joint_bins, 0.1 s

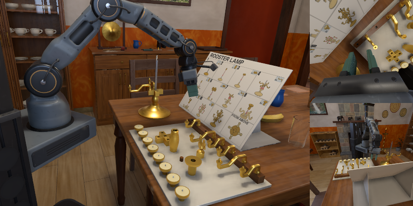R joints 42 35 84 -11 48 37, 464 -395 936, 8 -25 -96, -95 -30 0, 30. Torso joints 454. Base. Camera -406 -669 1211, 83 44 -35, 48 -88 4

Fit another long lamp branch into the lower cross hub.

137 129 131 136 121 100 80 128 128 128 128
